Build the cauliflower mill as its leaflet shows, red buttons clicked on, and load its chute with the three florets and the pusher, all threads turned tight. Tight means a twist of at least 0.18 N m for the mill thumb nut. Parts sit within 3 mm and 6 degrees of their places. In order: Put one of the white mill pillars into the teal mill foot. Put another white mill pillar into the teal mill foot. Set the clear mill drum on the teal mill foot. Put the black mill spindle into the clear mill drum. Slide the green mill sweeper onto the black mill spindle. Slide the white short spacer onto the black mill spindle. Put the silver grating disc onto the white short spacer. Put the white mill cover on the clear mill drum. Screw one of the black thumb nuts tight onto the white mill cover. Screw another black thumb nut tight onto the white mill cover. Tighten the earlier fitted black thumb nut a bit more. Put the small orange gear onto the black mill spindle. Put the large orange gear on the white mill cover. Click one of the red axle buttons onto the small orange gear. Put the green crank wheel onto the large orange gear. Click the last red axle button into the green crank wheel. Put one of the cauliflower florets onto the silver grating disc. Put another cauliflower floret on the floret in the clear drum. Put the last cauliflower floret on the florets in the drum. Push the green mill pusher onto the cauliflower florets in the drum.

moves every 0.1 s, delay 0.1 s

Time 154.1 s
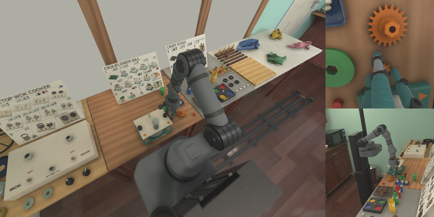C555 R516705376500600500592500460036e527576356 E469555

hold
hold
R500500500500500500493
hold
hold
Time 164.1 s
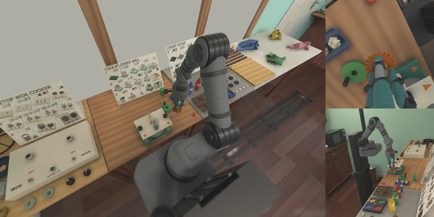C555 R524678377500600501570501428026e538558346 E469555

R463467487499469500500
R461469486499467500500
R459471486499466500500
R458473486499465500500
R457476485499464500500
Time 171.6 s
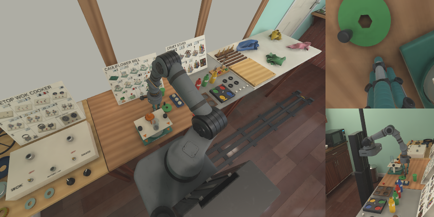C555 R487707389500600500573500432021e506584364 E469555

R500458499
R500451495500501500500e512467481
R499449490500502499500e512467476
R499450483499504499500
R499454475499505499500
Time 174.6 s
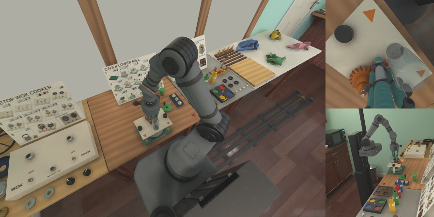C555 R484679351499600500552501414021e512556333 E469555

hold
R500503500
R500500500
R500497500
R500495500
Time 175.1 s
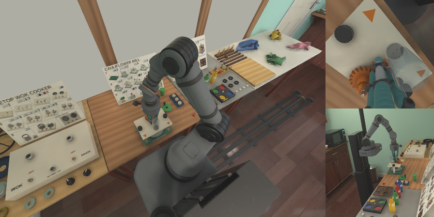C555 R484679350499600500552500414021e512556333 E469555

R500495500
hold
hold
R500501500
R500503500
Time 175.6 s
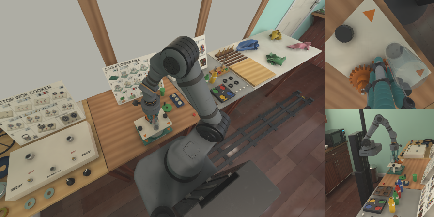C555 R484678350499600500552500414021e513555332 E469555

R500503500
hold
hold
R500501500500500500510
R500501500500500500507
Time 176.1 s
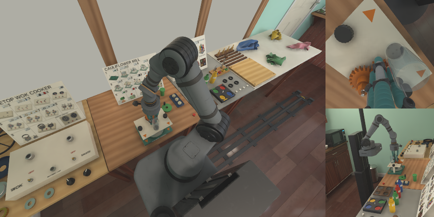C555 R484679350499600500552500414021e512556333 E469555

hold
R500500500
hold
hold
hold
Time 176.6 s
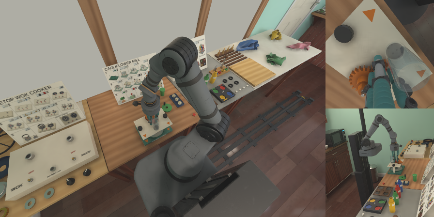C555 R484679350499600500552500414028e512556333 E469555

R500486500
R500471500
R500458500
R501453501
R503458507500496499500
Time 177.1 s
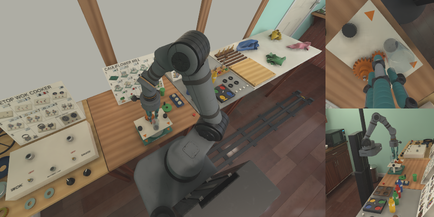C555 R484663351499600500552501414028e521548328 E469555

R507469514499492499540
R511483521499487499540
R513494527500483499540
R515503529500481500540
R515508530500481500540
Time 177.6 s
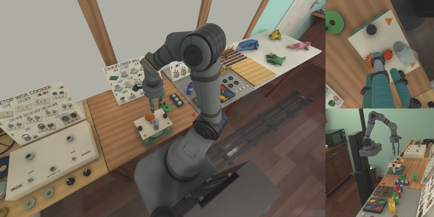C555 R489654360499600500569500428045e526546328 E469555

R515513530500481500540
R515516529501481500540
R515518529501481500500
R515520529501481500500e500517522
R515524530501481500500
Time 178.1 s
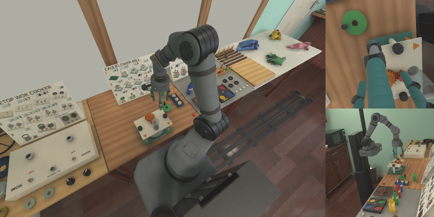C555 R498663378500600499591500460094e526552342 E469555

R516526529501481500500
R515529529501481500500
R514534529501482500500
R513540527501483500500
R512543523501485500500
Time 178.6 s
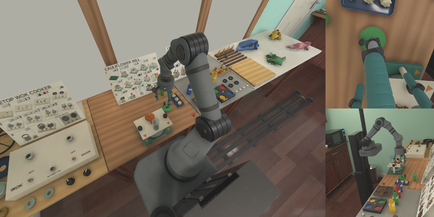C555 R505678392500600499599500490098e525561354 E469555

R507539514501491500500
R502530506502496500500
R500516501
hold
hold
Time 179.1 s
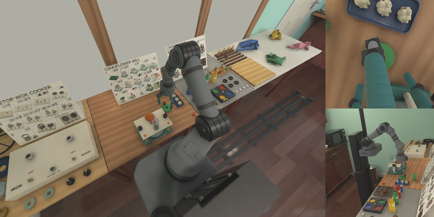C555 R508694397500600500600500502098e524573364 E469555

hold
R500508501
R500517501
R500524500
R499526500
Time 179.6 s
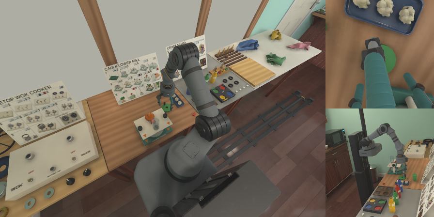C555 R508700397500600500600500502098e522578367 E469555

R500522500
R500516500500500501500
R500508500
hold
hold
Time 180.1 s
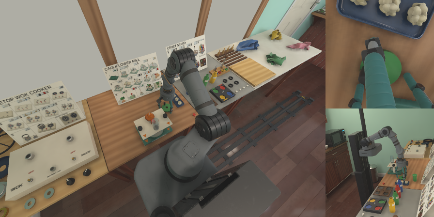C555 R508707397499600500600501501098e521583369 E469555

R500500500500500500467
hold
hold
hold
hold
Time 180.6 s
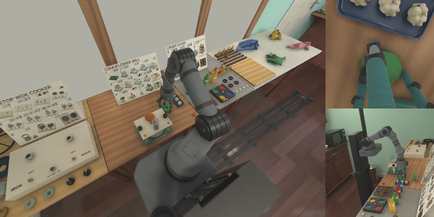C555 R508707397499600500600501501078e522583369 E469555

hold
hold
hold
hold
hold
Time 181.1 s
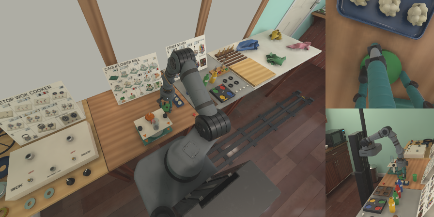C555 R508707397499600500600501501077e522583369 E469555

R500487500
R500473500e506482488
R499460498500502500500
R497454495500505500500
R492452490499513499500
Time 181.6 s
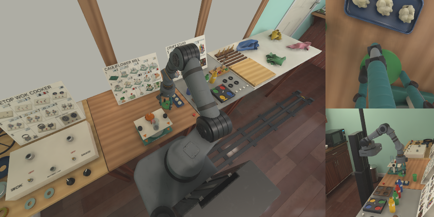C555 R507692397499600501600501498077e524572363 E469555

R486454485499521499500
R481458479499528499500
R479461473499533500500
R476465470499539500500
R474470468499542500500
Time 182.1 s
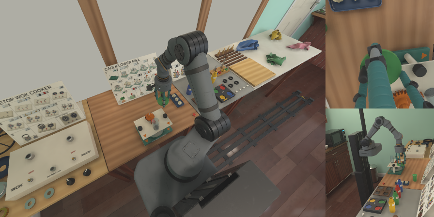C555 R499671386499600501589501454077e523559351 E469555

R471474466499545500500
R470478464499547500500e493488475
R470484463499547500500e492493478
R472491465499545500500e490496483
R477500473499537500500e489499490
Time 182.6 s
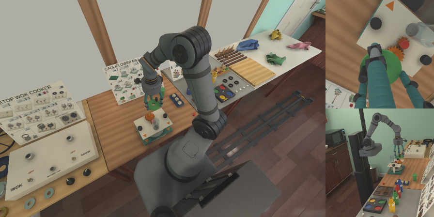C555 R484659368500600501524501403077e520550337 E469555

R484509481499526500500e489503495
R491516490499514500500
R497519497500505501500
R500513500
hold
